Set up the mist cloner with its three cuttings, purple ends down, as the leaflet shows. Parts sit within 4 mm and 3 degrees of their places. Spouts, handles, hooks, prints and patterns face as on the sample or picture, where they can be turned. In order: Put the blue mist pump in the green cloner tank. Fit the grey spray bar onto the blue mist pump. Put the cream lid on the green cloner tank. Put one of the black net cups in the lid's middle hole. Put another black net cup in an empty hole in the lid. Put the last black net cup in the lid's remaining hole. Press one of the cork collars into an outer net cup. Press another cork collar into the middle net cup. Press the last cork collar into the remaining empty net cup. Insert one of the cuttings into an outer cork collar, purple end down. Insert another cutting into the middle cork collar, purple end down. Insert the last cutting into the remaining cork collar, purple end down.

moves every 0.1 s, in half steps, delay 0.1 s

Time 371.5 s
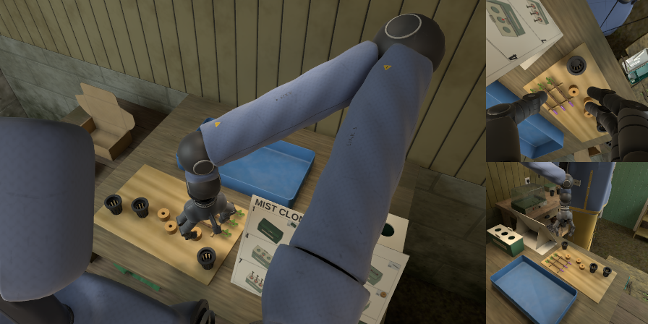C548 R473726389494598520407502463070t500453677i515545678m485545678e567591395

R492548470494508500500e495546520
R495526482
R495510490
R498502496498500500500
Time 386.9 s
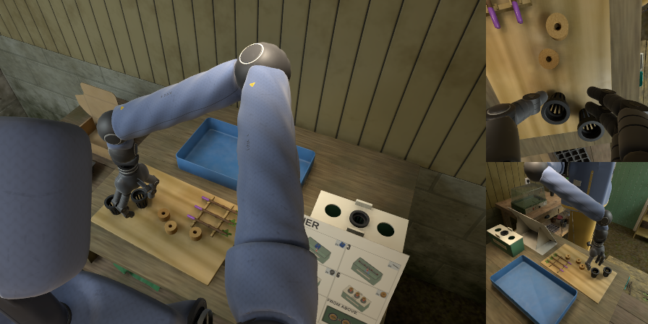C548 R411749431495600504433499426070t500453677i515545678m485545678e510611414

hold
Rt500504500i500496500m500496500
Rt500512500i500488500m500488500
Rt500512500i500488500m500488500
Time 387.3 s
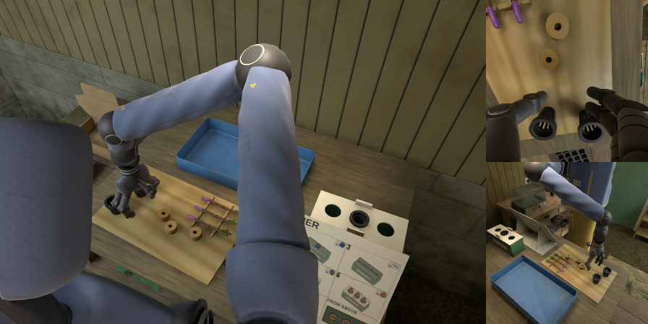C548 R411749431495600504432500426066t500455677i515544678m485544678e510611414

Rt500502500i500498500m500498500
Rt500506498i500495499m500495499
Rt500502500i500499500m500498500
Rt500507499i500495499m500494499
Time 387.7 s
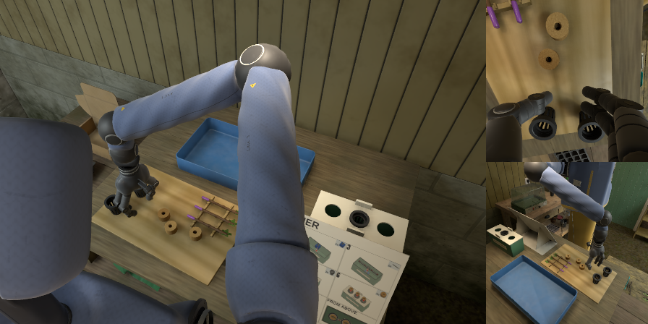C548 R411749431495600504432500426046t500465676i515534678m485534678e510611414

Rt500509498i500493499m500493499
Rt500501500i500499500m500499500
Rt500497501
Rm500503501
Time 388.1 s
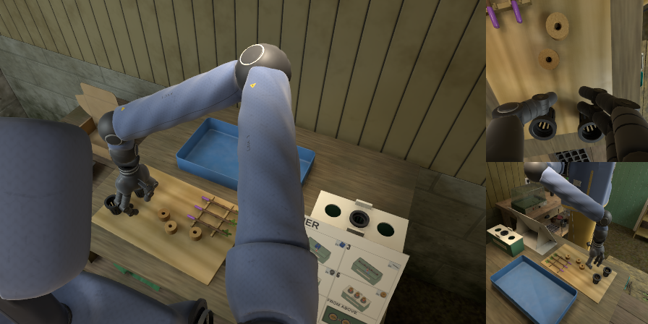C548 R411749431495600504432500426038t500470675i515531677m485530677e510611414

hold
hold
R494482508506502502500t500491500i500508500m500509500
R491464522510502505500t500487500i500513501m500513500
R488444539516502509500t500488500m500512500
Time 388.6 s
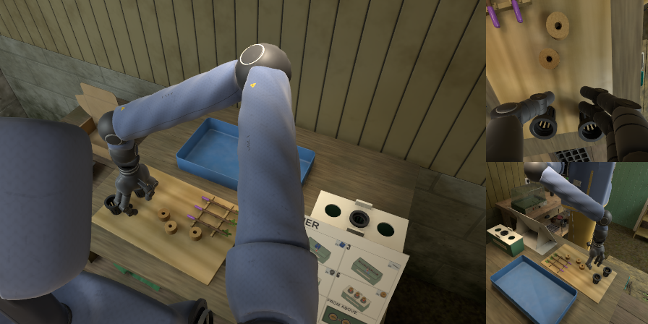C548 R410748432495600506432500427046t500465677i515534678m485534678e510611414

R485434555521504511500i500507500
R482446571518504509500e512476495
R480470575510504505500e494490498
R481492557500504502500
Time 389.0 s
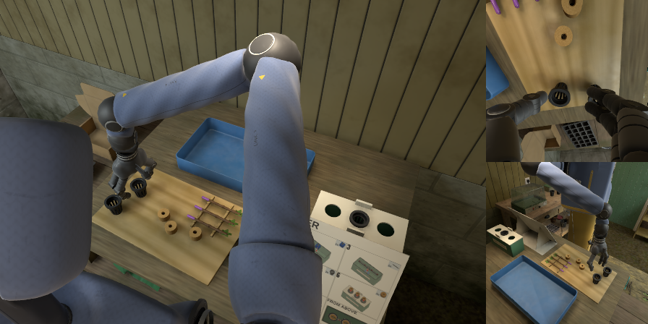C548 R407736446488597519430505429069t500453676i515545678m485545678e513604413

R488506533494502496500
R495506512
R498500502
R498498498500500500500
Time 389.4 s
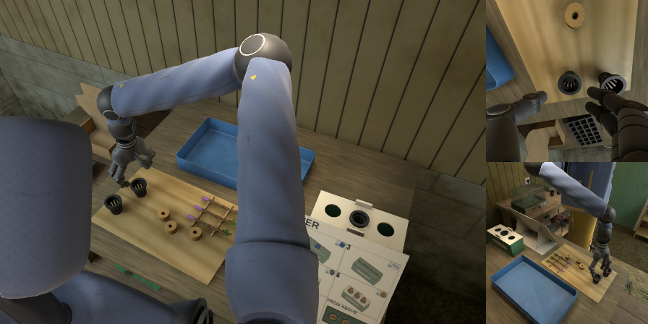C548 R405737453489598516429504430070t500453677i515545678m485545678e510605413

hold
hold
R498512498496500496500
R496528498490500495500
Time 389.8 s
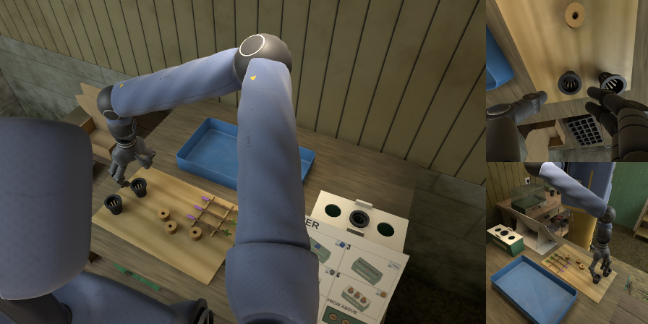C548 R405737453489598516429504430070t500453677i515545678m485545678e510605413

R494540496486500493500
R496546498486500491500
R496540498490500495500
R498532498
